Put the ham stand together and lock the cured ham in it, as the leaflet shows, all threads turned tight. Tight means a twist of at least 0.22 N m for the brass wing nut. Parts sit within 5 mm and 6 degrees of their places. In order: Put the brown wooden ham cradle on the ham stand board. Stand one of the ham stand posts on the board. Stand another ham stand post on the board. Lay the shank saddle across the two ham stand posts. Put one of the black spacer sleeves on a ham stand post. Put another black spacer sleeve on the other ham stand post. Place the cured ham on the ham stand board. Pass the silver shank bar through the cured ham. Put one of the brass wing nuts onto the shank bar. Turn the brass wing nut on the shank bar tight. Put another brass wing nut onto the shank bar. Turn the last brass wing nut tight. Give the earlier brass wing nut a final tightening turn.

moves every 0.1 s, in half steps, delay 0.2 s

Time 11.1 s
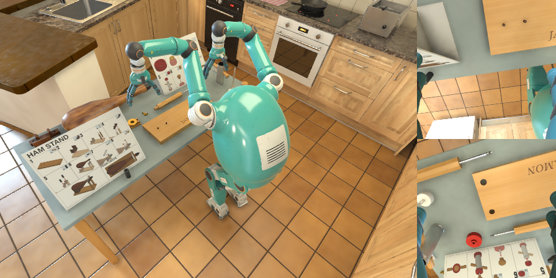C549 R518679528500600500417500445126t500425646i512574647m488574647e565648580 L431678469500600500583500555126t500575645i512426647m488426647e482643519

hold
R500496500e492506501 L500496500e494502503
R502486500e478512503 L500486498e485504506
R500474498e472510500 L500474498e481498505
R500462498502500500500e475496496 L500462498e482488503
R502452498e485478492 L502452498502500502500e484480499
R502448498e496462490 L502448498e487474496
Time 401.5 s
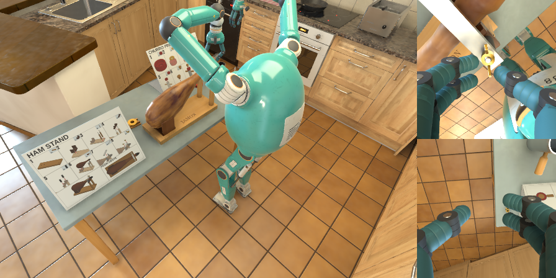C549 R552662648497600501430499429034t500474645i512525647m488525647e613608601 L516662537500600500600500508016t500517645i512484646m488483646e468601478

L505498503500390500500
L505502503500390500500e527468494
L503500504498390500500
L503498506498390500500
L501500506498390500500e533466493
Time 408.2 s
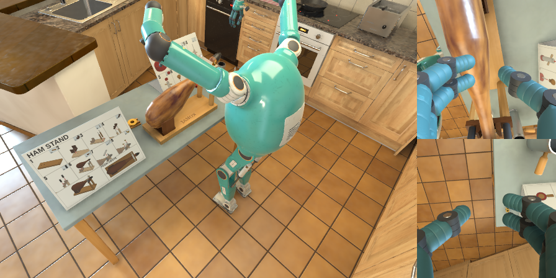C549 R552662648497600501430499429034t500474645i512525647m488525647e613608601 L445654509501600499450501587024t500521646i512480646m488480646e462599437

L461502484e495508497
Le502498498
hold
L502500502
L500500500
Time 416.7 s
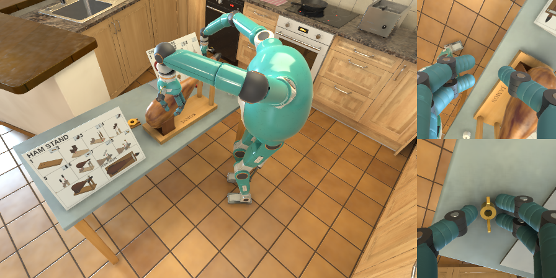C549 R501748668499600496472496404017t500483645i512517647m488517647e549647632 L470654422501600499405501532024t500521646i512480646m488480646e537602388

Ri500495500m500495500
Rt500499500i500495500m500499500
Rt500499500i500495500
Rt500503499i500499499m500497499
Rt500507498i500498499m500494498
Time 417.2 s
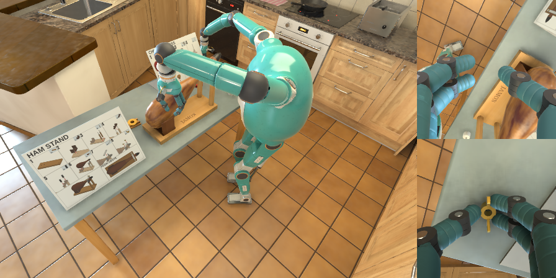C549 R500748668499600496472496404010t500485646i512510647m488513647e549647632 L470654422501600499405501532024t500521646i512480646m488480646e537602388

Rt500510497i500496498m500492497
Rt500510496i500494497m500492497
hold
R500500500t500508497m500492497
R500492500t500506498i500496499
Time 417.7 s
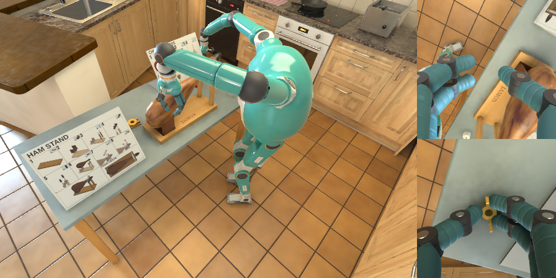C549 R501749668500600496472496404006t500488645i512510646m488512647e549647632 L470654422501600499405501532024t500521646i512480646m488480646e537602388

R502480502t500505498i500497499m500494498
R511462504
R519444505i500497499
R533422507
R543402503
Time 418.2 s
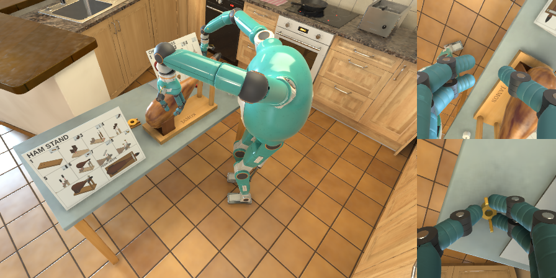C549 R503741669499600496472496404007t500487645i512510646m488512647e553641633 L470654422501600499405501532024t500521646i512480646m488480646e537602388

R548392495
R544390485t500507497i500496498m500493497
R537390480498490498500t500508497i500495498m500492497
R525392480498474498500
R504400477500450498500
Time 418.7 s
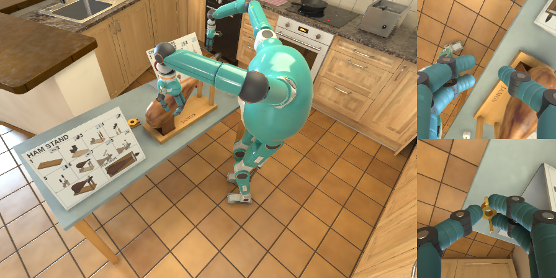C549 R514712667499600496475496403006t500487645i512509646m488512647e577627637 L470654422501600499405501532024t500521646i512480646m488480646e537602388

R486412476500428498500
R476420475498418498500
R474420474498416498500
R476418473500418498500
R478418475500418498500
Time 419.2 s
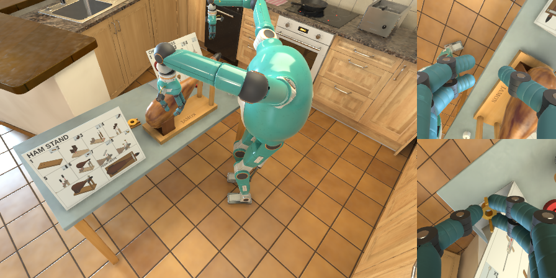C549 R512689662502600496531495405006t500488645i512509646m488512647e581625636 L470654422501600499405501532024t500521646i512480646m488480646e537602388

R476418475500416498500
R476420475500416500500
R475424471498418500500
R475432468500418498500e466478487
R466458451500416498500t500505498i500498499m500494498e470478487
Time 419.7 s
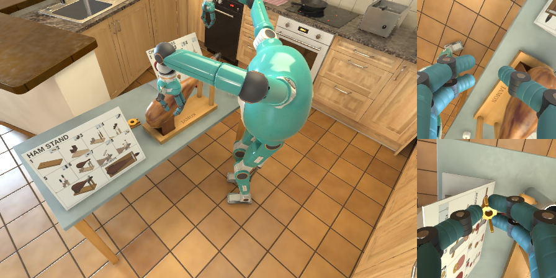C549 R506666655505600499589495454006t500488645i512509646m488512647e574622635 L470654422501600499405501532024t500521646i512480646m488480646e537602388

R459484434500418500500t500506498i500497499m500493498
R458498424500418498500t500505498
R461500421500418498500i500497499
R475500419498418500500t500506498m500493497
R493500416498418500500
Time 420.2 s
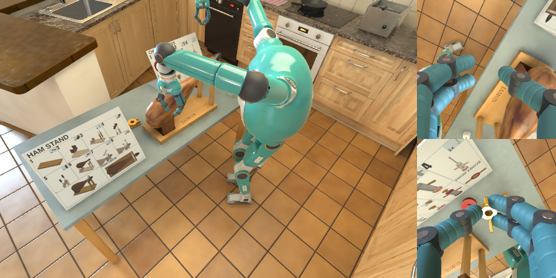C549 R496659638507600504595492531006t500487645i512510646m488512647e566617632 L470654422501600499405501532024t500521646i512480646m488480646e537601389

R502500413498418500500i500496499
R506500410498418500500t500508497m500492497
R506500410498418498500e497490492
R504500412500418498500i500496498e491486491
R506500412498418498500e486488490
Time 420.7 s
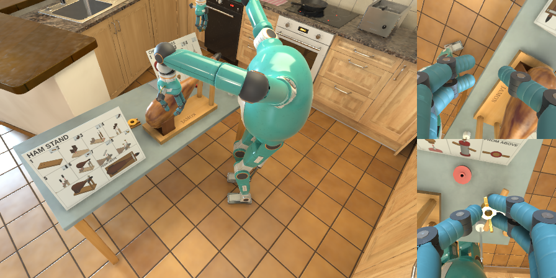C549 R495659614503600507545493589006t500487645i512509646m488512647e564616631 L470654422501600499405501532024t500521646i512480646m488480646e537601388

R506500412498418498500t500508497e482490491
R504498412498420500500e478490489
R506498412498418500500e475488486
R507502414498418498500e471488484
R504500412498418498500e467486481
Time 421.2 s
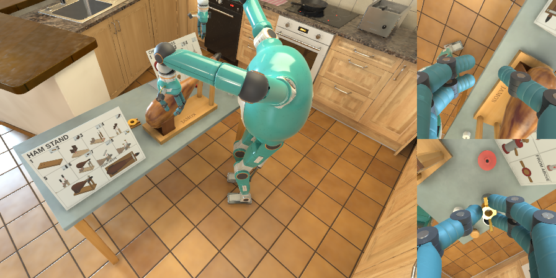C549 R497659590499600507469493595006t500487645i512509646m488512647e560613628 L470654422501600499405501532024t500521646i512480646m488480646e537601388

R504500412498418498500
R505498414498420500500
R505500428498432500500
R506500446500448498500
R501500469500472498500t500507497i500497499
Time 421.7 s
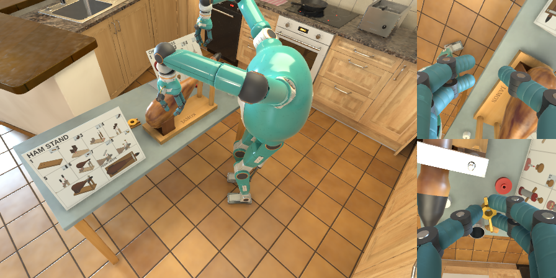C549 R499659566495600504412494546006t500487645i512509646m488512647e551610622 L470654422501600499405501532024t500521646i512480646m488480646e537602388

R500500490498490500500t500506498i500498500m500493498
hold
R500500502
R498500500500502500500i500497499m500493497
R493504491502510498500
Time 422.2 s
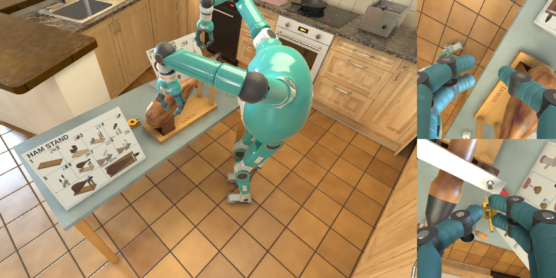C549 R500659561495600503404495529006t500487645i512510647m488512647e547609619 L470654422501600499405501532024t500521646i512480646m488480646e537602388

R487508484501518496500
R488520486502516498500
R491528491502510500500e486500490
R495526495502506500500e491500493
R500518498e498500498
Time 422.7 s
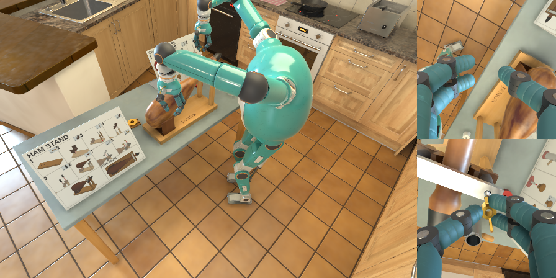C549 R498662558497600504408496538006t500487646i512510647m488512647e543609617 L470654422501600499405501532024t500521646i512480646m488480646e537602388

hold
R500502500
hold
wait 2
R500500500498500500500
R500502500496500501500
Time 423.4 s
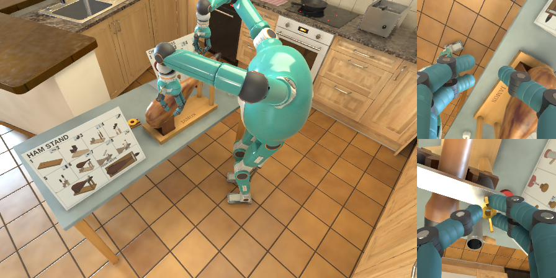C549 R497665557497600505409496540006t500487646i512510647m488512647e542609616 L470654422501600499405501532024t500521646i512480646m488480646e537602388

R500506500
R500510500
R500512500
R500512500
R500512500
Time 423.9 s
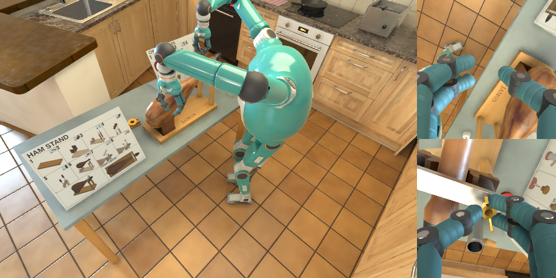C549 R497667557497600503409496540006t500487646i512510647m488512647e542610617 L470654422501600499405501532024t500521646i512480646m488480646e537602388

R500510500
R500510500
R500514500t500507497i500496499
R500498500t500508496i500496498m500492497
hold
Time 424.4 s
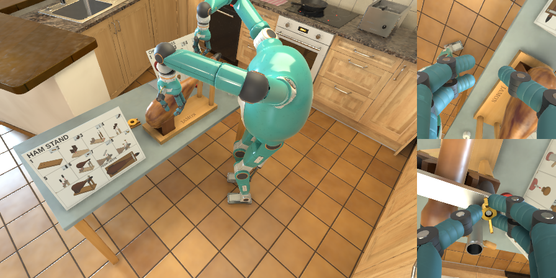C549 R497669557497600503409496540006t500488645i512509646m488511646e542611617 L470654422501600499405501532024t500521646i512480646m488480646e537602388

Rt500508497 L500498500
hold
hold
hold
R500498502498500498500i500495498
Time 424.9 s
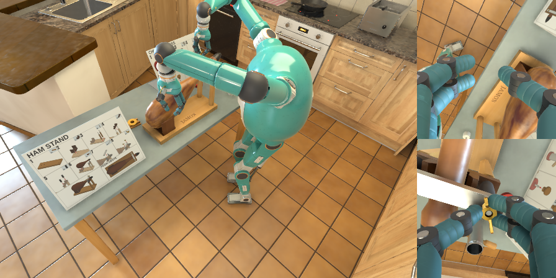C549 R497669557497600503409496540006t500488645i512509646m488512647e542611617 L470654422501600499405501532024t500521646i512480646m488480646e537602388

R500502502495502497500t500507497i500497499m500493497
R498504500493520495500t500506498i500498499m500494498
R498504500495554497500
R500504498500580498500
R500502498500586500500
